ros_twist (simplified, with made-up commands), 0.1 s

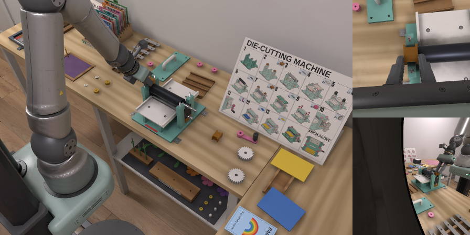R 472 79 143, 50 1 -86, 1 -100 0, 25. Camera -168 -634 981, 50 45 -74, 63 -78 -5

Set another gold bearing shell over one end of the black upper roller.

twist: {linear: {x: -0.004, y: -0.008, z: -0.030}, angular: {x: 0.00, y: 0.00, z: 0.00}}
gripper: {position: 0.016}
